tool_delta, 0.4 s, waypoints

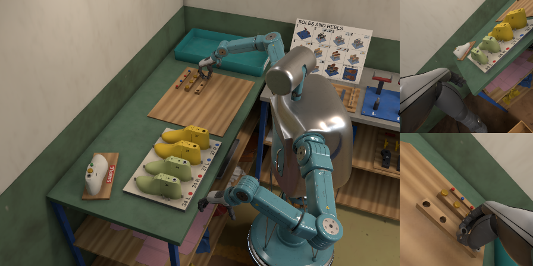R -7 1395 2005, 0 100 0, -93 0 38, 9, tips 15 32 124, 24 57 126, 7 56 125. L 30 1249 941, 0 100 0, 91 0 -41, 96, tips 15 12 123, 21 -106 124, 4 -106 125. Base. Camera 2246, -2 67 74, 100 3 0

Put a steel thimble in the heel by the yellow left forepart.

R506498414500500499491t500507498i499496499m500498499 L500500500500500500500t500500500i500500500m500500500 B500500500
